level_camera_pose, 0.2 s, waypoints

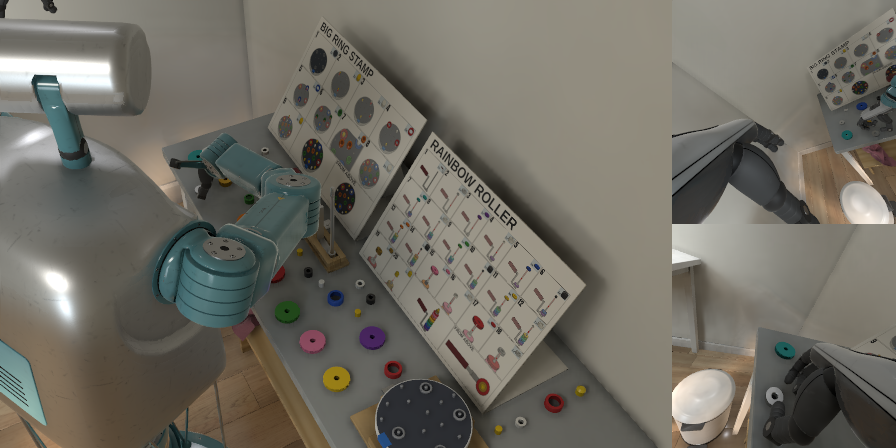R -282 1158 1224, -31 95 0, 2 1 100, 18, tips 17 24 107, 17 70 108, 6 43 75. L -568 764 1253, 0 100 0, -58 0 -82, 96, tips 15 12 123, 21 -106 124, 4 -106 125. Base. Camera 1975, 1 72 69, 100 -1 0
R429789556469595500502501600018t500500500i500500500m500500500 L358691563500600500442500418096t500500500i500500500m500500500 B500500500

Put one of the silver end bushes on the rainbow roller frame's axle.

R428792556469595500502500600018
